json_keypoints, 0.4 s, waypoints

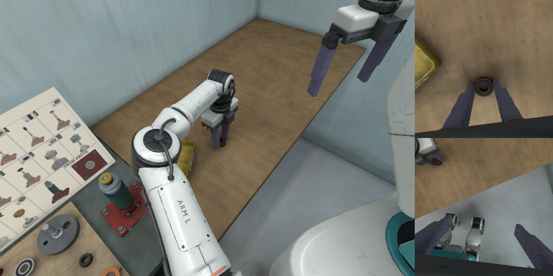R 410 -161 316, 0 0 -100, 0 -100 0, 128. L 567 78 18, 0 0 -100, 50 -87 0, 39. Base. Camera 95 249 658, 61 -16 -78, -31 -95 -6
{"right": {"points": [409.5, -161.2, 436.5, 409.6, -87.0, 316.6, 409.6, -235.0, 316.4]}, "left": {"points": [567.6, 78.3, 137.9, 582.1, 52.9, 17.8, 552.6, 104.1, 17.9]}, "base": [0.0, 0.0, 0.000]}

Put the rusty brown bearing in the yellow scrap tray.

{"left": {"points": [567.6, 78.5, 154.8, 579.6, 57.3, 34.8, 555.1, 99.7, 34.9]}, "base": [-0.1, 0.0, 0.000]}
